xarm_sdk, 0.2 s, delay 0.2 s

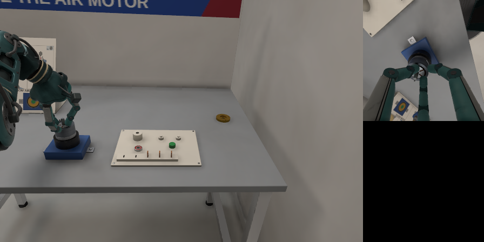R 319 186 113, 11 11 -99, -89 45 -5, 21, tips 0 -19 153, 16 9 153, -16 9 153. Base. Camera -48 -414 485, 76 42 -49, 50 -86 4
arm.set_servo_cartesian([319.2, 185.9, 113.4, -177.3, 8.2, -116.7])
arm.set_gripper_position(123)
arm.move_thumb(0.0, -19.3, 152.5)
arm.move_index(16.3, 9.4, 152.7)
arm.move_middle(-16.4, 9.5, 152.7)
base.move(0.0, 0.0, 0.0)

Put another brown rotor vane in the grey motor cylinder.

arm.set_servo_cartesian([337.2, 147.9, 145.9, -178.0, 6.4, -116.8])
arm.set_gripper_position(56)
arm.move_thumb(0.0, -13.7, 150.5)
arm.move_index(9.0, 5.2, 149.7)
arm.move_middle(-9.0, 5.2, 149.7)
base.move(0.2, 0.0, 0.0)
